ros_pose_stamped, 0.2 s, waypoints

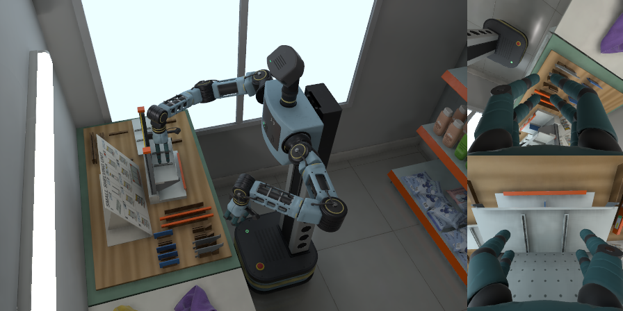R 566 -168 197, 1 0 -100, 5 100 0, 103, tips 18 -60 131, 19 60 131, -19 59 131, -19 -60 131. L 357 313 250, 7 -11 -99, 87 49 0, 15, tips 19 15 131, 19 -16 131, -19 -15 131, -19 16 131. Base. Camera 661 1208 1611, -21 -65 -73, -96 28 2
right_pose: {position: {x: 0.5660, y: -0.1684, z: 0.1968}, orientation: {x: 0.026, y: 1.000, z: 0.001, w: 0.006}}
right_gripper: {position: 0.1033}
right_thumb: {thumb_x: 0.0184, thumb_y: -0.0596, thumb_z: 0.1311}
right_index: {index_x: 0.0186, index_y: 0.0599, index_z: 0.1309}
right_middle: {middle_x: -0.0186, middle_y: 0.0595, middle_z: 0.1312}
right_ring: {ring_x: -0.0186, ring_y: -0.0596, ring_z: 0.1307}
left_pose: {position: {x: 0.3568, y: 0.3125, z: 0.2502}, orientation: {x: 0.502, y: 0.862, z: -0.031, w: 0.056}}
left_gripper: {position: 0.0146}
left_thumb: {thumb_x: 0.0188, thumb_y: 0.0151, thumb_z: 0.1312}
left_index: {index_x: 0.0186, index_y: -0.0156, index_z: 0.1314}
left_middle: {middle_x: -0.0186, middle_y: -0.0153, middle_z: 0.1310}
left_ring: {ring_x: -0.0186, ring_y: 0.0156, ring_z: 0.1310}
base: {forward: 0.0000, left: 0.0000, turn_left: 0.000}

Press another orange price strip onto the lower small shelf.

right_pose: {position: {x: 0.5661, y: -0.1691, z: 0.1983}, orientation: {x: 0.026, y: 1.000, z: 0.001, w: 0.005}}
right_gripper: {position: 0.1032}
right_index: {index_x: 0.0186, index_y: 0.0606, index_z: 0.1309}
right_middle: {middle_x: -0.0186, middle_y: 0.0595, middle_z: 0.1311}
right_ring: {ring_x: -0.0186, ring_y: -0.0597, ring_z: 0.1305}
left_pose: {position: {x: 0.3570, y: 0.3125, z: 0.2502}, orientation: {x: 0.502, y: 0.862, z: -0.031, w: 0.056}}
left_gripper: {position: 0.0147}
left_thumb: {thumb_x: 0.0188, thumb_y: 0.0153, thumb_z: 0.1305}
left_index: {index_x: 0.0186, index_y: -0.0153, index_z: 0.1306}
left_middle: {middle_x: -0.0186, middle_y: -0.0159, middle_z: 0.1311}
left_ring: {ring_x: -0.0186, ring_y: 0.0156, ring_z: 0.1311}
base: {forward: 0.0000, left: -0.0001, turn_left: -0.001}
